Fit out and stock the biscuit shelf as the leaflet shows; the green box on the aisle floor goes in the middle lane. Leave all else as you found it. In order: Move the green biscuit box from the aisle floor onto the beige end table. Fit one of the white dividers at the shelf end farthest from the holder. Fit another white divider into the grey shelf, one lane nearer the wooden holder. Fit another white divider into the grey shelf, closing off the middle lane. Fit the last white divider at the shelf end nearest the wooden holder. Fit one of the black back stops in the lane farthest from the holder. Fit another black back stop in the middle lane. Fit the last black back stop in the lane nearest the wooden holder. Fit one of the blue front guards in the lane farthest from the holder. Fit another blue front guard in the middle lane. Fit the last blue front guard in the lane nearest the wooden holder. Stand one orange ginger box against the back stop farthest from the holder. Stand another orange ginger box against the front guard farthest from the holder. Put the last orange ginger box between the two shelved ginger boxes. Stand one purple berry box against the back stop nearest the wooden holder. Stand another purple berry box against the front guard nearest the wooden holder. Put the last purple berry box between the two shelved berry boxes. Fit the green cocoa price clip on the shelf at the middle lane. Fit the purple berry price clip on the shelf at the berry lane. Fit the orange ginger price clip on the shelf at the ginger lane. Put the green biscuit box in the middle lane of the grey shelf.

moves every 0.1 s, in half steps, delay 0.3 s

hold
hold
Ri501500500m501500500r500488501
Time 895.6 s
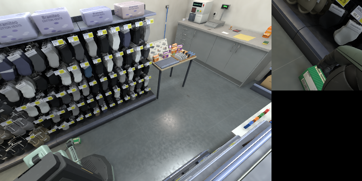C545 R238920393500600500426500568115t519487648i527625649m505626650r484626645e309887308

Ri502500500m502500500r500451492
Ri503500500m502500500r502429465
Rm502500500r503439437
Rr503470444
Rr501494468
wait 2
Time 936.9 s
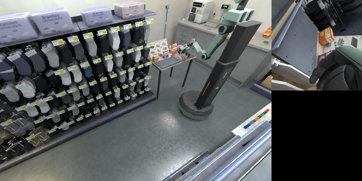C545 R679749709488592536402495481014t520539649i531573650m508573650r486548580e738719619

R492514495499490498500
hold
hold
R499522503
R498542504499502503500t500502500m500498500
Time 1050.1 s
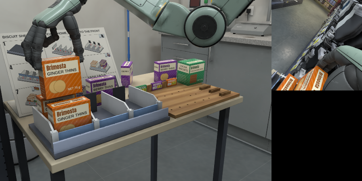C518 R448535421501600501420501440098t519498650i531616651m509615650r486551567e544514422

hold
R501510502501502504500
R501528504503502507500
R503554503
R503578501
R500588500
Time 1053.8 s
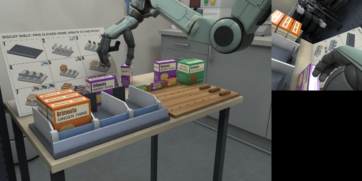C518 R484550488498600501404498472056t520518649i531594650m508593650r486548580e569522442

R524504624502524499500
R501504627501526497500
R479506610501524497500
R465512585502522499500
R460516568503520501500
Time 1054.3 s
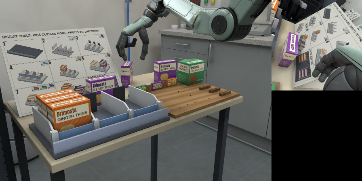C518 R497551521499600500400499491053t519520649i530593650m508592650r486548580e571514458

R467524548503514501500
R481532527503508501500
R489524511
R494508502
hold
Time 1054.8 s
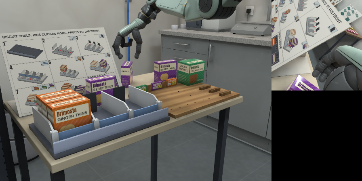C518 R490555544500600499400500509053t519520649i530593650m508593650r486548580e564499473

hold
hold
hold
R500502500
hold
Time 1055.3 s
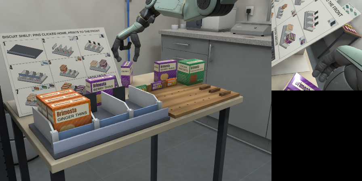C518 R489558546500600500401500511053t519520649i530593650m508593650r486548580e564498474

hold
hold
R499522498
R499544498t500502500i500498500m500498500
R499542498501500497500t500505500i500495500m500495500
R498524501t500509500i500491500m500492500
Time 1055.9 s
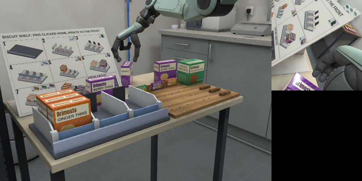C518 R489558546499600500401500511053t519520649i530593650m508593650r486548580e564498473

R500510500t500511500i500489500m500490500
Rt500502500i500498500m500499500r500500499
Rt501506499i500498499m500498499r500500497
Rt501511497i499496498m500496498r500500496
Rt501513497i499494498m500494498
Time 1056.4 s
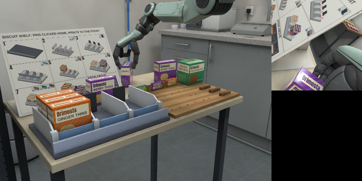C518 R489566545501600500401501511038t519528649i531585650m508585650r486548580e563497474

Rt501513497i499492498m499493498r500500496
Rt501511498i500492499
Rr500500497
Rr500501497
R500498500
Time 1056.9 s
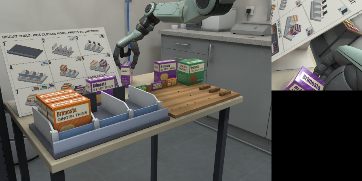C518 R489567545501600500401501511034t519530648i530584649m508584649r486548576e563497474

Rt501512497i499494499r500501497
R500498500
Rm500495499r500501497
hold
R500488500
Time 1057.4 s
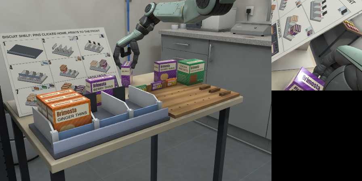C518 R489566545501600500401501511034t519530648i531583650m508583649r486549571e563497474

R500468500m500494498r500502499
R505460491500502500500
R515464477498506501500
R519470467498510501500
R520470464500512500500
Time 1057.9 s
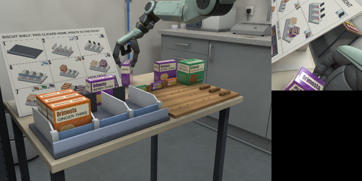C518 R489563545501600500401500511034t519530648i530583650m508584650r486551568e563498473

R519472462500510500500
R521474455499512498500
R522480442497516499500
R524484430498520501500
R521484423500522500500
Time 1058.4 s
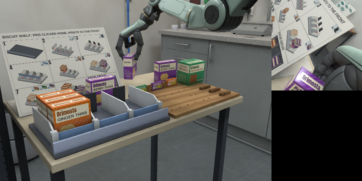C518 R494554537500600501402500520034t519530648i530583650m508583649r486552568e569509463

R509480410499524498500
R498478397497528499500
R487476387499532498500
R479474377499536498500
R474472375497536499500
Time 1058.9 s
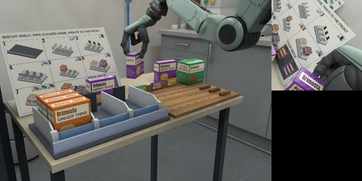C518 R499549518500600501408499538034t519530648i530583650m508583649r486552568e575523445

R470472376497534499500
R468478381499534498500
R469486385499534498500
R476502406498526501500
R483520442498514501500
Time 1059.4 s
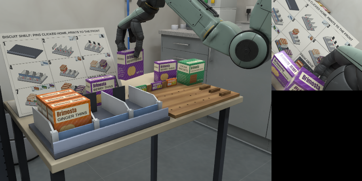C518 R494541485500600500425500566034t519530648i530583650m508583649r486552568e578530425

R491524473499506498500
R497514493
R500502500498500501500
hold
hold
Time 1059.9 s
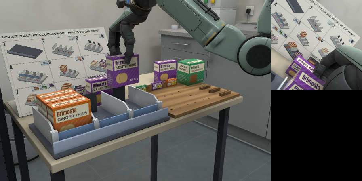C518 R488543465500600501440500580034t519530648i530583650m508583649r486552568e578531416

R499516498
R497536499501500502500
R498562501
R499578503
R500570500
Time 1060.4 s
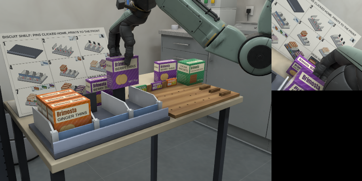C518 R488544464500600500440500580034t519530648i530583650m508583649r486552568e579531416

R500548500
R500528500
R500518500t500509499i500495499m500496499
R500508500t500503500i500498500m500499500
R502500499502500499500t500499500i500501500m500501500
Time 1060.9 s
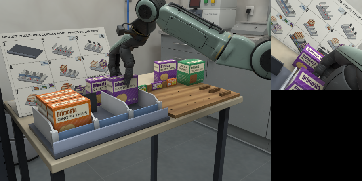C518 R488561465499600500440500580034t519530648i530583650m508583649r486552568e585533413

hold
Ri500501500m500501500
Rt500500499i500501500m500501500
Rt500498500i500503500m500503500
Rt500493500i500507500m500507500r500498503
